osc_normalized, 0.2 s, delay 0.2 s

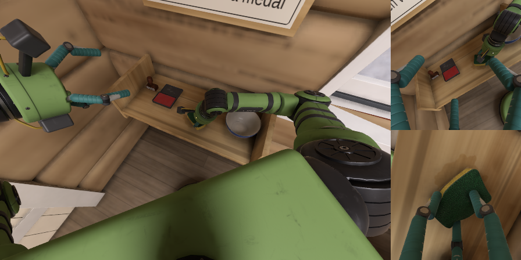R 425 -154 29, 38 7 -92, 91 17 38, 52. L 395 69 340, 48 -76 -45, -83 -55 5, 102. Camera 111 -23 546, 45 -17 -88, -34 -94 0

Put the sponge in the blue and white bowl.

[0.075, 0.014, -0.001, 0.000, 0.000, 0.000, 0.02, 0.000, 0.000, 0.000, 0.000, 0.000, 0.000, -1.00]
